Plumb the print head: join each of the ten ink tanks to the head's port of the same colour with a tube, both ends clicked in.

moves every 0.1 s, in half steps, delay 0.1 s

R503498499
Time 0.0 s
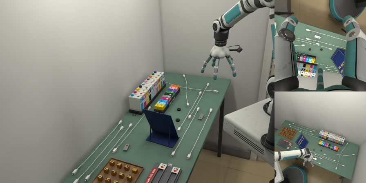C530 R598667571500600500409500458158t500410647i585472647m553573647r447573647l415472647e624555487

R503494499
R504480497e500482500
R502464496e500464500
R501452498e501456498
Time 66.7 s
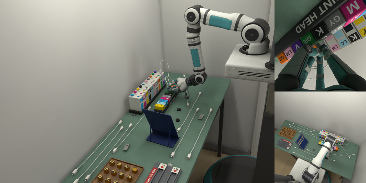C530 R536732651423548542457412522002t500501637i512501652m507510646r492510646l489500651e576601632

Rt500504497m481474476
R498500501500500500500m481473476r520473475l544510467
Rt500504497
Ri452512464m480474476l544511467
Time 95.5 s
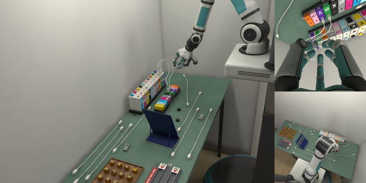C530 R553691658455585528415450517028t500478647i520493647m513518647r487518647l479493647e610545612

R544504467500484469500
R543508465499486467500
R543514465496490466500
R538520470497490468500
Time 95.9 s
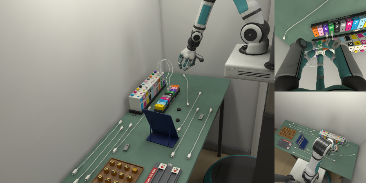C530 R562692651473593523404471505028t500478647i520493647m513518647r487518647l479493647e612542608

R534526474499486467500
R528526479500482469500
R522524482502480472500
R520522486504476476500
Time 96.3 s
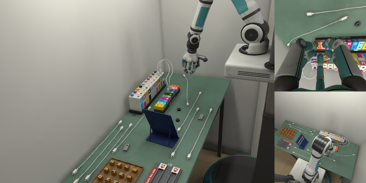C530 R570698646494598520400496494028t500478647i520493647m513518647r487518647l479493647e607544607

R516522487504474478500
R512522489504474478500
R511522490504474478500
R512522492504474478500
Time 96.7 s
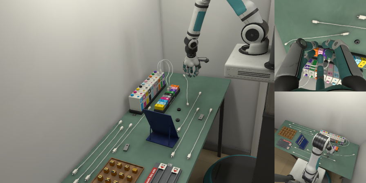C530 R574703643508597524404514475028t500478647i520493647m513518647r487518647l479493647e600548607

R512524492505474479500
R512524492505474479500
R512524492507474479500
R510526493507474479500
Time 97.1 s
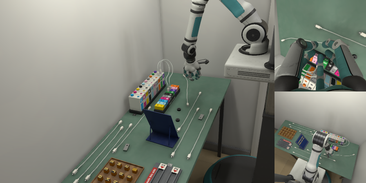C530 R576708641519593530415531458028t500478647i520493647m513518647r487518647l479493647e593553607

R510526493508472480500
R511526495508472480500
R511528495506474481500
R511528495506474481500
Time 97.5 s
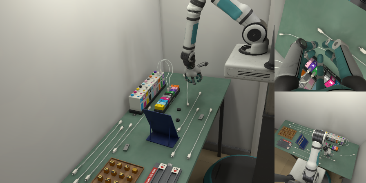C530 R578714640526588541432546444028t500478647i520493647m513518647r487518647l479493647e584560605

R512530496508472480500
R512532496508472480500
R513534498506474481500
R513542504504480487500
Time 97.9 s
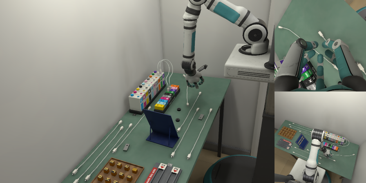C530 R580721639530581551453559434028t500478647i520493647m513518647r487518647l479493647e575570603

R513546509504488494500
R510528506
R504508503
R502500499500500500500
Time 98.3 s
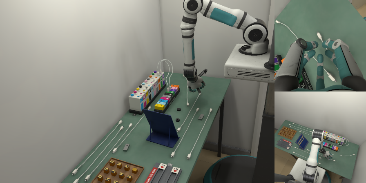C530 R582730640530577556464564432028t500478647i520493647m513518647r487518647l479493647e569579603

R502498499
hold
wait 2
R504498503
hold
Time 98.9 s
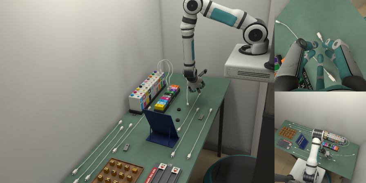C530 R582730640530577556464564432028t500478647i520493647m513518647r487518647l479493647e569579603

hold
hold
R512518519500502500500
R521536537
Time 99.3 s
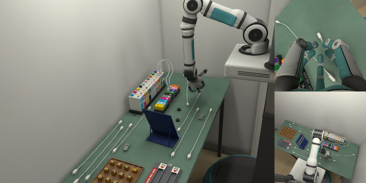C530 R582730641530577556464564432028t500478647i520493647m513518647r487518647l479493647e569579604

R525542546500502500500
R522540545501504502500
R523540542
R522540538500502500500
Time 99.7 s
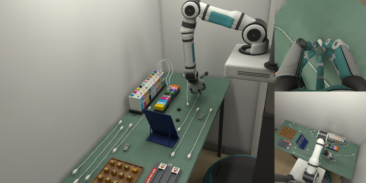C530 R587739651531577555462564433028t500478647i520493647m513518647r487518647l479493647e569588614

R515540526
R508538512
R504532503
R503528501m501504502
